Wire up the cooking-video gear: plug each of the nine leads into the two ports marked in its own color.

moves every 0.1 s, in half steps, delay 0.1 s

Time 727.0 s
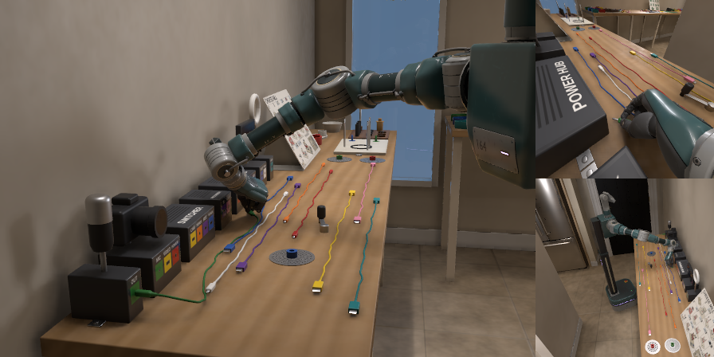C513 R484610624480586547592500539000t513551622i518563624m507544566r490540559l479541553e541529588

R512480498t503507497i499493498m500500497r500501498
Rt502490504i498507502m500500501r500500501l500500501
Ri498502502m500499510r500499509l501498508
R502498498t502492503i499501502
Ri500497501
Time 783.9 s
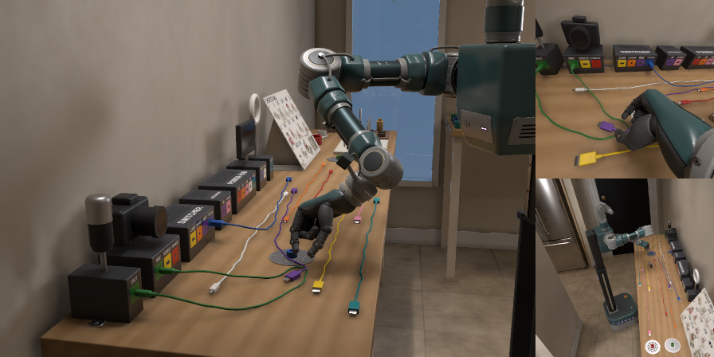C513 R517602523467586461424500565012t515528624i515566625m507543574r490541566l479539559e530519590

R501504496500506500500i500501500
R498508490500514500500
R492514481500524500500
R487518476500530502500
R489522476500532500500
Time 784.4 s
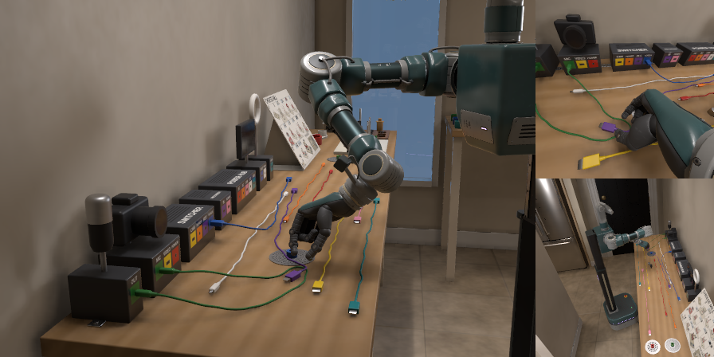C513 R516604522463586464430500571012t515528624i515566625m507543574r490541566l479539559e531522587

R492522479500528500500e509548465
R495524487500518500500e507552486
R499526494e505544497
R502522500500502502500e504534501
R502516500e503526505
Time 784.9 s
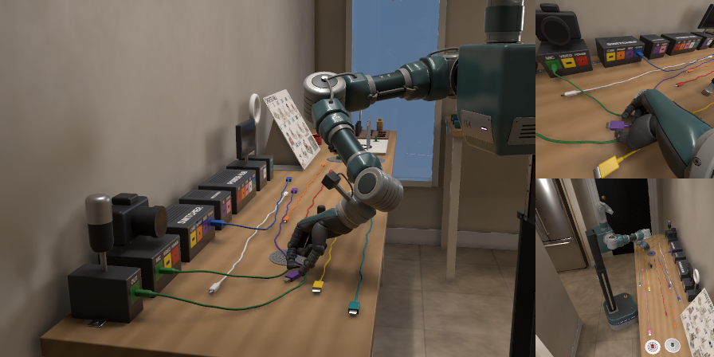C513 R514610518457586471445500583012t515528624i515566625m507543574r490541566l479539559e533533580

Re503518504
Rt500499501
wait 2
Rt499498500
Rt499498500
R502506500
